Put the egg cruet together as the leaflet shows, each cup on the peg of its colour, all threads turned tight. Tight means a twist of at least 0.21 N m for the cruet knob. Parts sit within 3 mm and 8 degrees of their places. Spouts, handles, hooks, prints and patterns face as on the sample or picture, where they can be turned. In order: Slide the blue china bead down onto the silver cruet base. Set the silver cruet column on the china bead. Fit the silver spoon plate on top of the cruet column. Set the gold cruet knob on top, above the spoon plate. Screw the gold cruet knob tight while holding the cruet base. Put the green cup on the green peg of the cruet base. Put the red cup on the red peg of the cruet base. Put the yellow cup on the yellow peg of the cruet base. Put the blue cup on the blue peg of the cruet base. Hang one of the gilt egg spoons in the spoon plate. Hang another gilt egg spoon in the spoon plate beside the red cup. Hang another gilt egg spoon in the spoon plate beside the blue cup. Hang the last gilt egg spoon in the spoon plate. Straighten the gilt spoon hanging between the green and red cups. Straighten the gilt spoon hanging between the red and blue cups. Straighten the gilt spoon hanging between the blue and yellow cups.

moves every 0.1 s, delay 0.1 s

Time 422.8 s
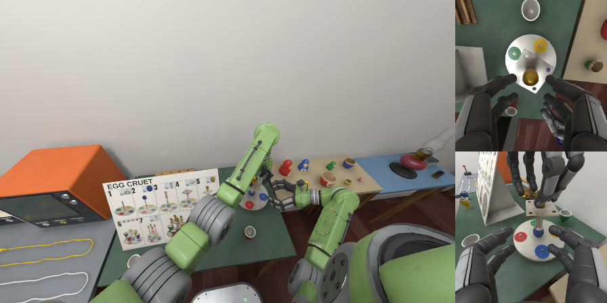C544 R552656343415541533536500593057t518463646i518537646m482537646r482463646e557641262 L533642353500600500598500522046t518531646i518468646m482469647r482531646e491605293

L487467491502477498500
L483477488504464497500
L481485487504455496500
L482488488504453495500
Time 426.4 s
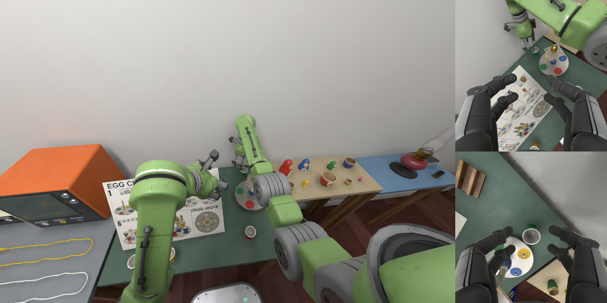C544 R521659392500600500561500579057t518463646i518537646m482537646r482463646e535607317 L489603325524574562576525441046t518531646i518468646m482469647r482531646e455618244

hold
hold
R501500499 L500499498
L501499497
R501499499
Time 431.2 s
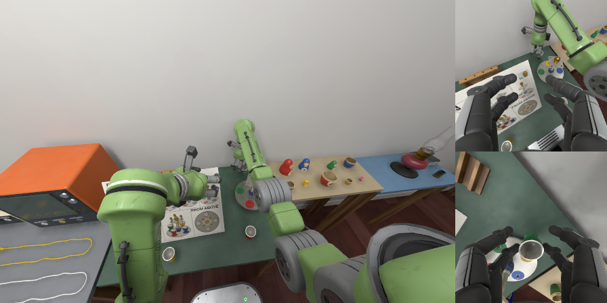C544 R519660387500600500558500582057t518463646i518537646m482527650r482473650e535609312 L484599322525571566593500464046t518531646i518468646m482469647r482531646e454620243

R478482457499487499500
R481486462499489499500e495503475 L500500499e500499501
R489496470499492500500e499503479 Le500500500
R497508477e502505482
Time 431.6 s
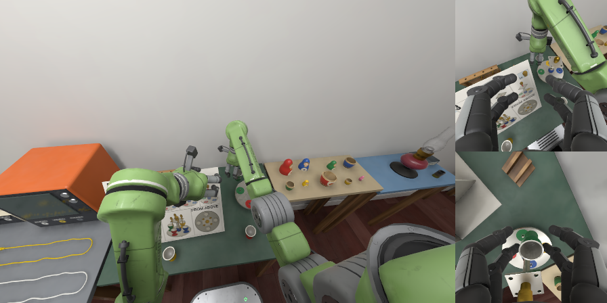C544 R510652371501600501543499590057t518463646i518537646m482527650r482473650e532611299 L484599322525571566593500464046t518531646i518468646m482469647r482531646e454620244

R505517485498498500500e505511487
R511522492499499500500
R511521496
R508515498
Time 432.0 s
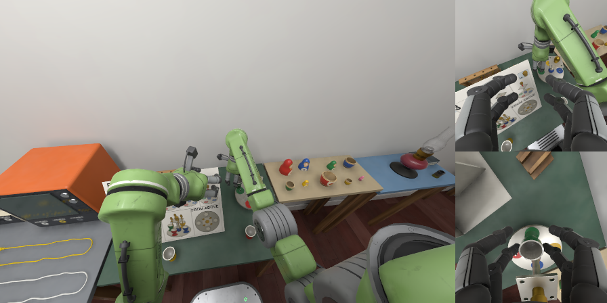C544 R511658364500600500539500592057t518463646i518537646m482527650r482473650e534616293 L484599322525571566593500464046t518531646i518468646m482469647r482531646e454621244

R505510497
R503505498
hold
hold
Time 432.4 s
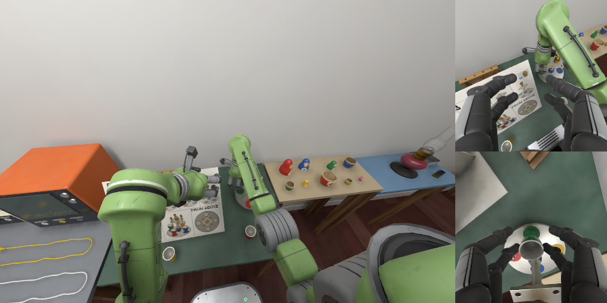C544 R514664363500600500539500592057t518463646i518537646m482527650r482473650e535619291 L484599322525571566593500464046t518531646i518468646m482469647r482531646e454621244

hold
R501502499
R501505499
R501507499
R500507499
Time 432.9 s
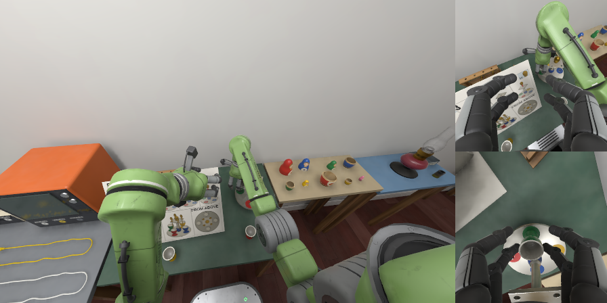C544 R514665363500600500539500592057t518463646i518537646m482527650r482473650e535619291 L484599322525571566593500464046t518531646i518468646m482469647r482531646e454621244

R500506499
R500505499
hold
hold
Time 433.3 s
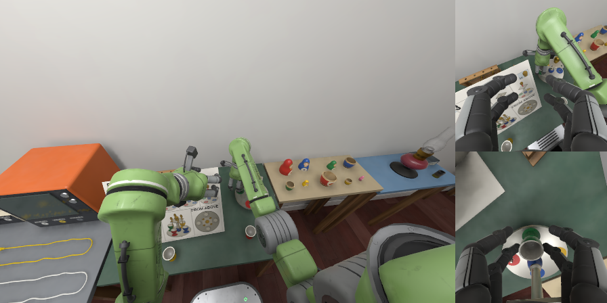C544 R514667363500600500539500592057t518463646i518537646m482527650r482473650e536621291 L484599322525571566593500464046t518531646i518468646m482469647r482531646e454621244

hold
Rm500492499r500508499
Rm500497500r500503500
Rm500501500r500499500
Rt500498500i500502500m500501500r500499500
Rt500497500i500503500m500502499r500498499
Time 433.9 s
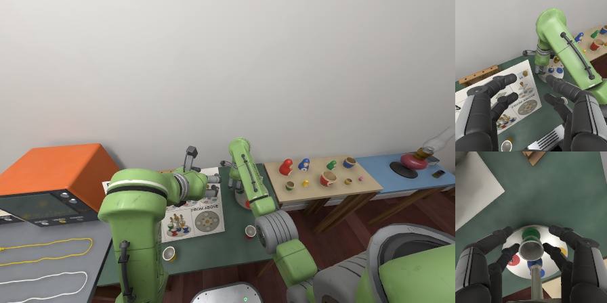C544 R514668363500600500539500592057t518463646i518537646m482527650r482472650e536621291 L484599322525571566593500464046t518531646i518468646m482469647r482531646e454621244

R500498499t500496500i500504500m500503499r500497499
R496489500t500495500i500506500m500505499r500495499
R492478501t500497500i500503500m500506498r500494498
R487466502t500500501i500501500m500508497r500492497
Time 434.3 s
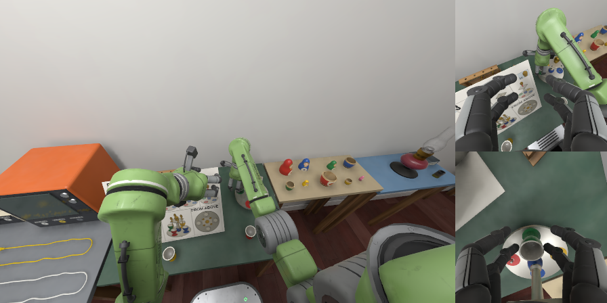C544 R513666363500600500539500592065t518459646i518541646m482530649r482469650e535620291 L484599322525571566593500464046t518531646i518468646m482469647r482531646e454621244

R486459500501501500500t500502501i500498501
R492459491503504500500t500504500i500496501m500504499r500497499
R500465480506509501500t500504500i500495501m500501500
R507474467511516503500i500496500
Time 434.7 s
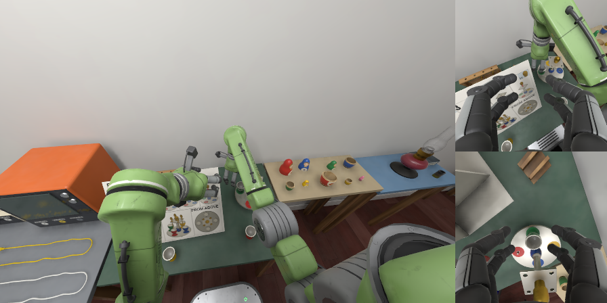C544 R509651363500600502541498591065t518460647i518541647m482538647r482462647e533611291 L484599322525571566593500464046t518531646i518468646m482469647r482531646e454621243

R513481457516522505500
R515490454518525508500
R514499456518526510500
R513510458518526511500
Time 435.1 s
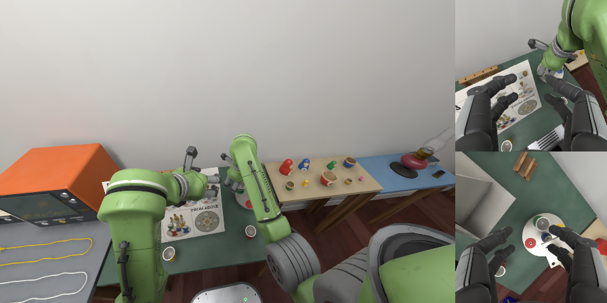C544 R513642348497597524566484574058t518463647i518537647m482538647r482463647e540616269 L484599322525571566593500464046t518531646i518468646m482469647r482531646e454621244

R513518457518526513500
R514521455518524515500
R516522453517522516500
R516519455515519515500
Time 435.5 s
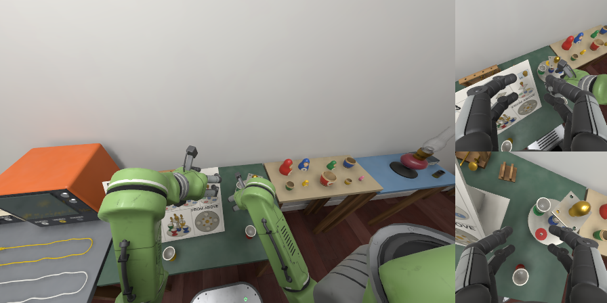C544 R518648331493586551590484539058t518463647i518537647m482537647r482463647e555627237 L484599322525571566593500464046t518531646i518468646m482469647r482531646e454621244

R513515461512515513500
R510511469508510509500
R507507479505506506500
R504504487503503503500
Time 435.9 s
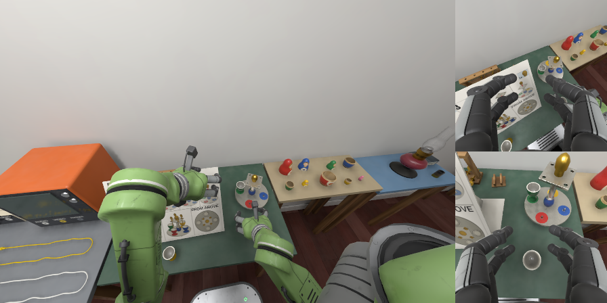C544 R523654315491573568599497516058t518463647i518537647m482537647r482463647e578628218 L484599322525571566593500464046t518531646i518468646m482469647r482531646e453621245

R502503492501502501500
R501502495500501500500
Re501512501
R500500499500500500500
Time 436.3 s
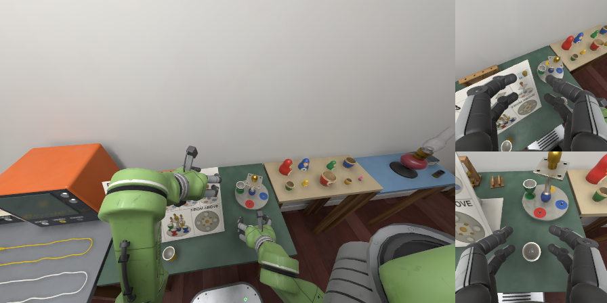C544 R525655311491571570599500512058t518463647i518537647m482537647r482463647e586627217 L484599322525571566593500464046t518531646i518468646m482469647r482531646e454621244

hold
hold
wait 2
R499501501
hold
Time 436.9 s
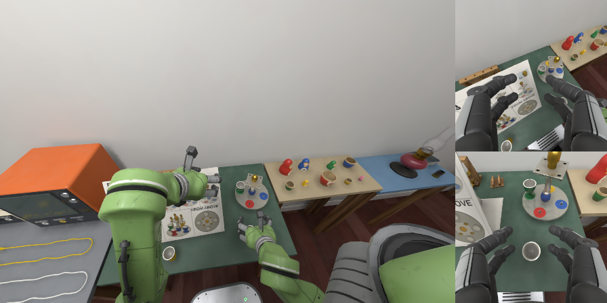C544 R525655311491571570599500512058t518463647i518537647m482537647r482463647e586628217 L484599322525571566593500464046t518531646i518468646m482469647r482531646e454621244

hold
hold
R500509499
R499518499
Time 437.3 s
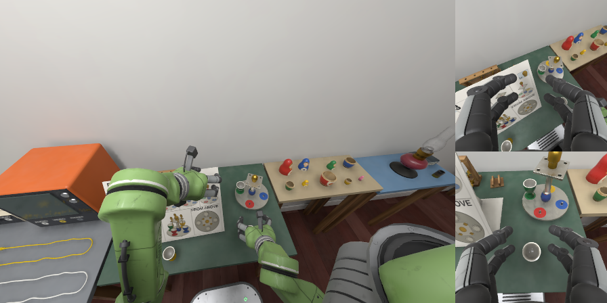C544 R525656311491571570599500512058t518463647i518537647m482537647r482463647e585629217 L484599322525571566593500464046t518531646i518468646m482469647r482531646e454621244

R499523500
R499524500
R499519500
R500514499
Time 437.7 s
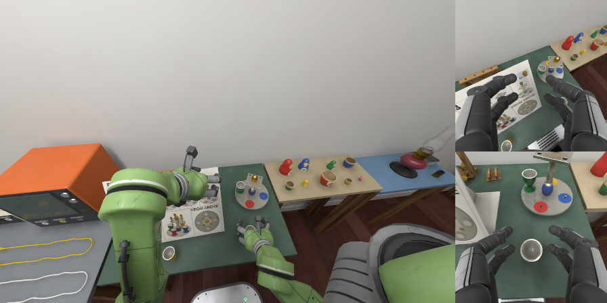C544 R524665311491571570599500512058t518463647i518537647m482537647r482463647e586629216 L484599322525571566593500464046t518531646i518468646m482469647r482531646e454621244

R500509499
R500506499
hold
hold
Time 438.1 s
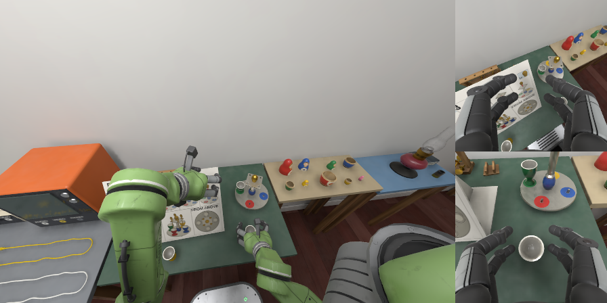C544 R524669311491571570599500512058t518463647i518537647m482537647r482463647e587629216 L484599322525571566593500464046t518531646i518468646m482469647r482531646e454621244

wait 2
Rm500490500r500510500
Rm500493502r500507502
Rm500493502r500507502
Rm500493502r500507502
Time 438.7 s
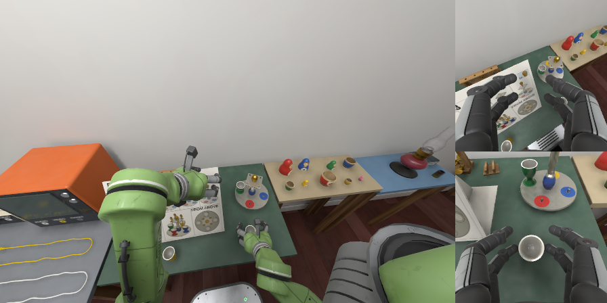C544 R524669311491571570599500512058t518463647i518537647m482531648r482469648e587629216 L484599322525571566593500464046t518531646i518468646m482469647r482531646e454621244

Rm500490500r500509500
Rm500489500r500511500
Rm500488499r500512499
Rr500512498
Rm500489498
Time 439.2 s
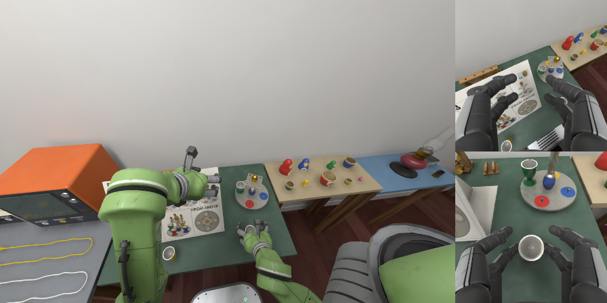C544 R524669311491571570599500512058t518463647i518537647m482526650r482474650e587629216 L484599322525571566593500464046t518531646i518468646m482469647r482531646e454621244

hold
hold
R499489501
R500478504
R500472514500504500500
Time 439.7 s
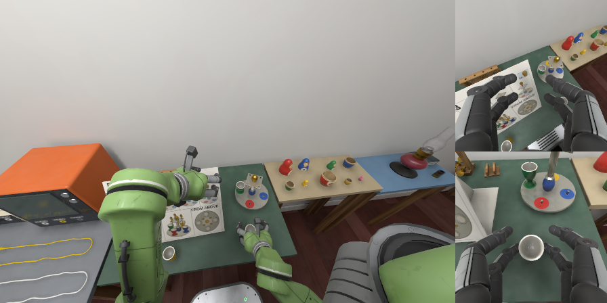C544 R524666311491571570599500513058t518463647i518537647m482526650r482474650e587629216 L484599322525571566593500464046t518531646i518468646m482469647r482531646e453621244

R500472525500509500500
R499478538500515500500
R500486546500518500500
R502495545500514500500
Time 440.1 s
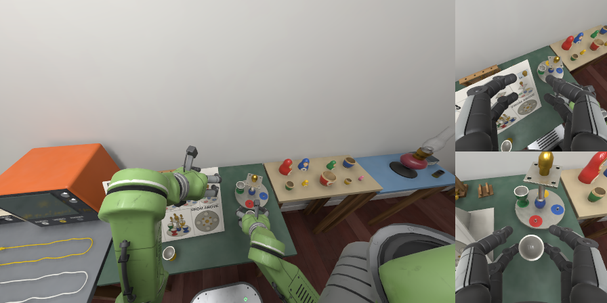C544 R525656324502571571600500497058t518463647i518537647m482526650r482474650e573636222 L484599322525571566593500464046t518531646i518468646m482469647r482531646e454621245

R505502539500508500500
R506509531
R507511524
R505511517
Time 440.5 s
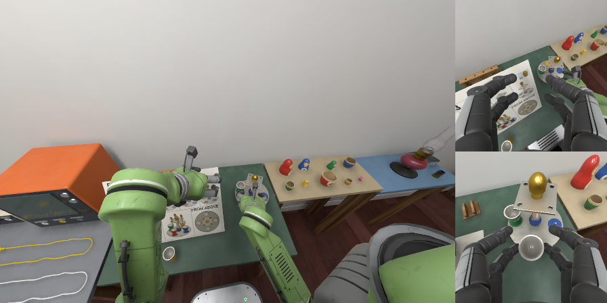C544 R527658339510571569599500486058t518463647i518537647m482526650r482474650e558642234 L484599322525571566593500464046t518531646i518468646m482469647r482531646e454621244

R503508513
R502505508
R502503504
R501501501
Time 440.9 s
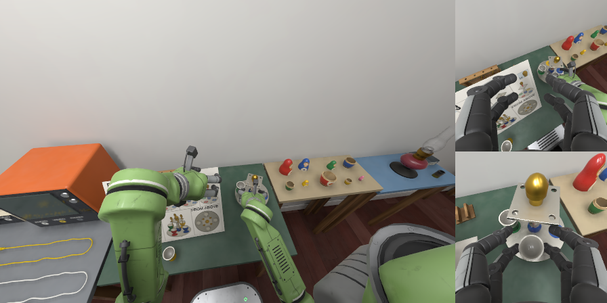C544 R529661345509571570599500487058t518463647i518537647m482526650r482474650e555643236 L484599322525571566593500464046t518531646i518468646m482469647r482531646e454621244

R500500500
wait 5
R500499499
hold
hold
hold
R500501499500501499500
R499504499499501499500
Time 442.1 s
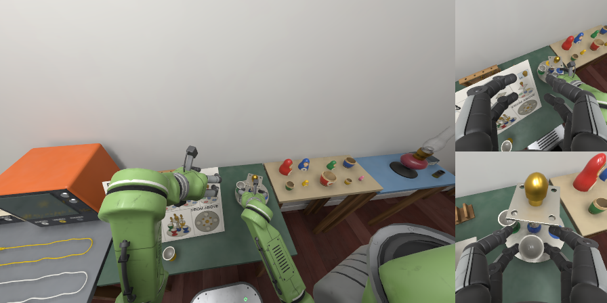C544 R529661345509571570599500487058t518463647i518537647m482526650r482474650e555643236 L484599322525571566593500464046t518531646i518468646m482469647r482531646e454621244

R499506499
R500507499
R500506499
R500504499
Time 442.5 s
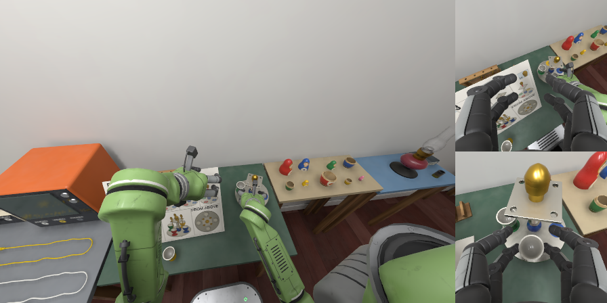C544 R529664345511572569599499486058t518463647i518537647m482526650r482474650e555643236 L484599322525571566593500464046t518531646i518468646m482469647r482531646e454621244

R500502500
hold
hold
hold
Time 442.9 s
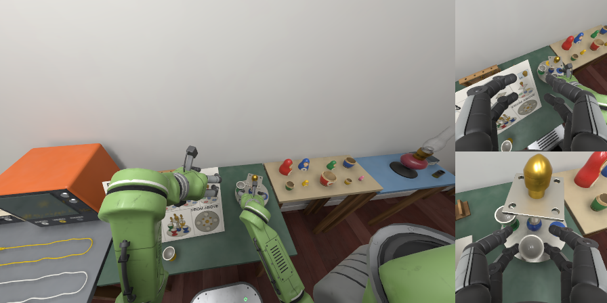C544 R529665345511572569599499486058t518463647i518537647m482526650r482474650e555644236 L484599322525571566593500464046t518531646i518468646m482469647r482531646e454621244

Rm500494499r500506499 L491499506500499500500e500500505
Rm500499500r500501500 L480498514500497500500e500500512
Rt500499500i500501500m500501500r500499500 L470496523500494500500e499498517
Rt500498500i500502500m500502500r500498500 L463495528500491500500e497496520
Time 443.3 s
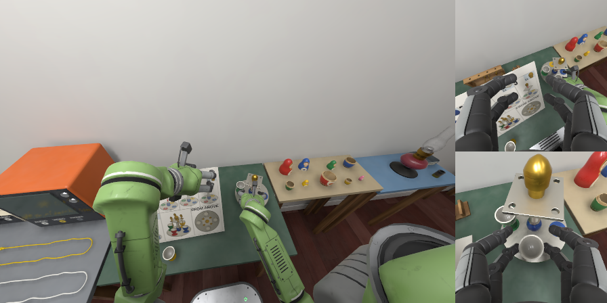C544 R529665345511571569599499486058t518463647i518537647m482527651r482473650e555643236 L478598326523571567594500467046t518531646i518468646m482469647r482531646e454620247

Rt500497500i500503500m500502499r500498499 L458495531501489501500
R500499498t500496500i500504500m500503499r500497499 L456496530501487501500
R498493491t500495500i500505500m500505498r500495498 L454497526501486501500
R495485482t500498500i500503500m500507498r500493498 L451497520502485501500
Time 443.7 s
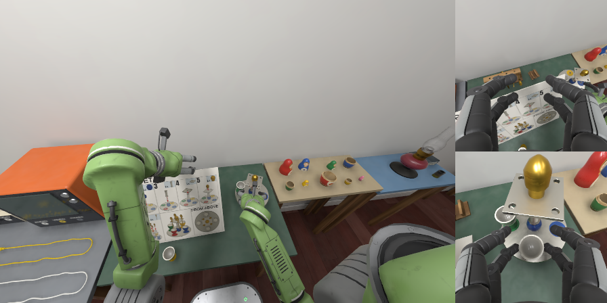C544 R529665344511572569599499486065t518459647i518540647m482530650r482470650e555643236 L460597339512571569598500483046t518531646i518468646m482469647r482531646e452619255

R492478472t500501500i500500499m500509498r500491498 L449498512503483501500e490503511
R489474465499499500500t500503500i500497500m500506498r500494498 L447499505503483501500e489508509
R483479460494492498500t500504500i500496500m500503499r500497499 L447500498503484500500
R477487458489485496500t500504500i500496500m500500499r500500499 L447501492504485500500
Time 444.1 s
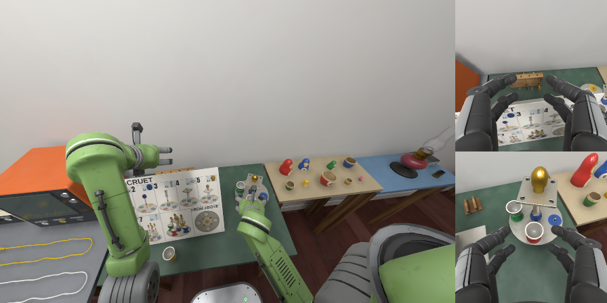C544 R525656332509572568599499488065t518459647i518541646m482538647r482462647e561641233 L438597344495569572600501505046t518531646i518468646m482469647r482531646e447619260

R474494459484478495500i500497500 L448503487503486501500
R472497460481472494500 L450502485503488501500
R472498461481469496500 L456502486503491501500
R473499463483468498500e495493505 L462502488502493501500
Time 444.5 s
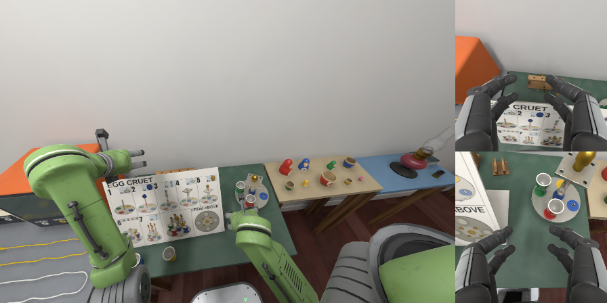C544 R513653315495586551597492523059t518463647i518537646m482537647r482463647e564636234 L416598340482566573597500523046t518531646i518468646m482469647r482531646e442622257

R477499467486473499500e494498506 L473501491501495500500
R480499472490479500500e496498506 L482501494501497500500
R485499479493486501500 L490500496
R491500486495492501500 L494499498500499501500
